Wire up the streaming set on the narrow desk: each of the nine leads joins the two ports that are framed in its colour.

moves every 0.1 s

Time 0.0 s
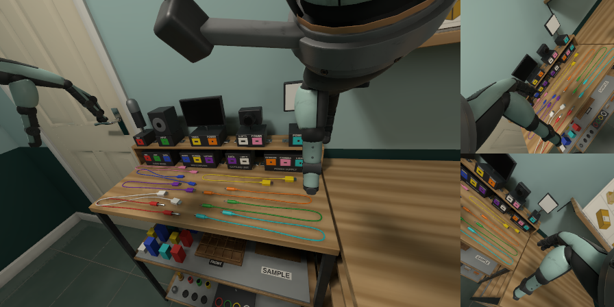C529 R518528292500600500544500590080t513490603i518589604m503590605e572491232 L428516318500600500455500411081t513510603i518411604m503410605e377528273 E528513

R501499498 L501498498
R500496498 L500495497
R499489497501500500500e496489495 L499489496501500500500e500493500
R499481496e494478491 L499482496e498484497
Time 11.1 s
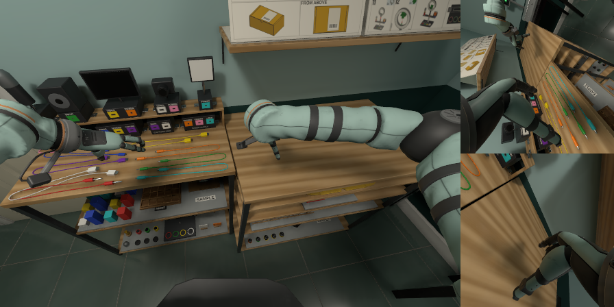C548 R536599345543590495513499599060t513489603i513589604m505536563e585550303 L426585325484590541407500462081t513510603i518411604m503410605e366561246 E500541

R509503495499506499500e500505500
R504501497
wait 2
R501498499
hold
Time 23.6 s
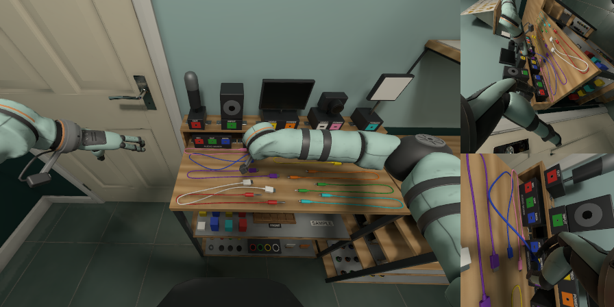C548 R518611351537590522449500586003t514527590i515549592m505538553e586562302 L427585325484590541407500462081t513510603i518411604m503410605e366561246 E500541

R479493502500475500500t501506498e501494501
R479497503500475500500t501507497i501493496
R479502504499475500500t501509496i502492495
R480506504499475501500i502491495
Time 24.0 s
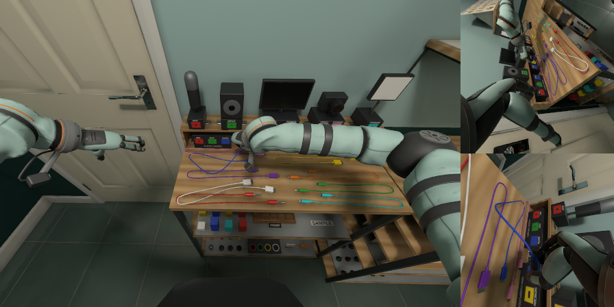C548 R508610353527590534420501561003t514527590i515549592m505538553e585561302 L427585325484590541407500462081t513510603i518411604m503410605e366561246 E500541

R482510504500476501500t501510495i502490494
R483513504500476501500
R484514505500475500500
R485513505500476500500t501511495
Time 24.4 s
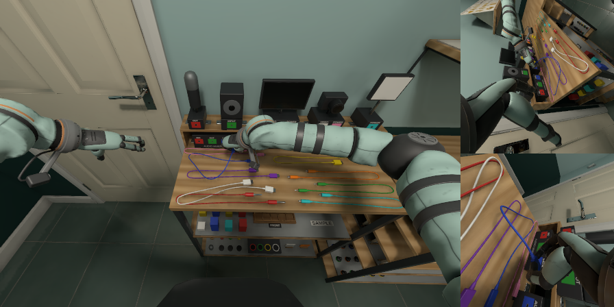C548 R499616355512590541404501528003t514527590i515548592m505538553e582562303 L427585325484590541407500462081t513510603i518411604m503410605e366561246 E500541

R487512506500478501500
R487513509501482501500
R488515512501489500500
R492515514500494500500
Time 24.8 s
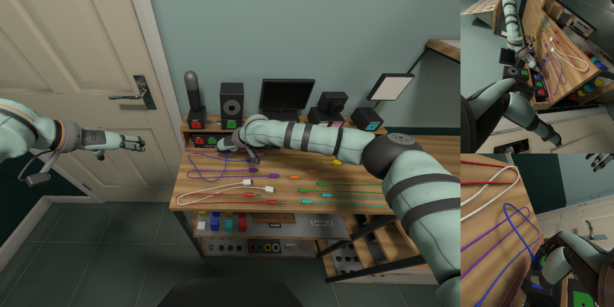C548 R493623360501590543400500502003t514527590i515549592m505538553e576565304 L427585325484590541407500462081t513510603i518411604m503410605e366561246 E500541

R497513516
R501509514
R502503510
R501499505t502509496i502491495
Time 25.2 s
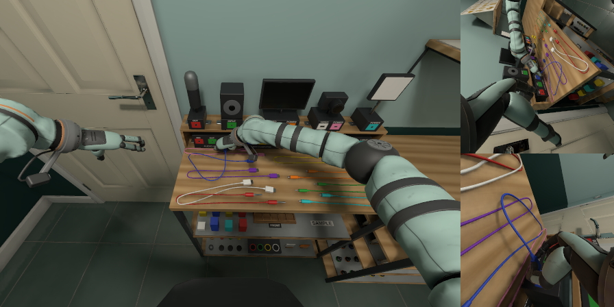C548 R492627366500591542400500500003t514527590i515549592m505538553e570569304 L427585325484590541407500462081t513510603i518411604m503410605e366561246 E500541

Rt501507497i501492496
Rt501505498i501495497
hold
hold
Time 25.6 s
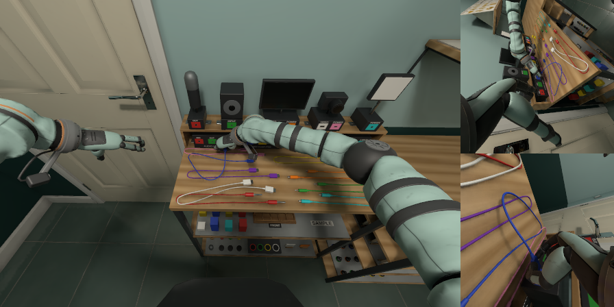C548 R492627367500591543400500500003t514527590i516549592m505538553e570569304 L427585325484590541407500462081t513510603i518411604m503410605e366561246 E500541

R501498502501501502500i501494497
R502497506501503504500t501506498
R502497506501503504500
R501498505501501503500
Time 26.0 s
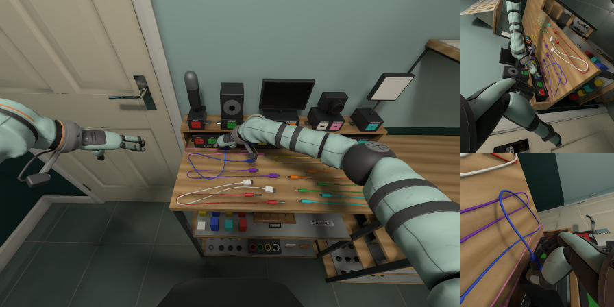C548 R492627369498590543400496503003t514527591i516549592m505538553e570570304 L427585325484590541407500462081t513510603i518411604m503410605e366561246 E500541

R500498504
R500498503
R501498503
R502498502
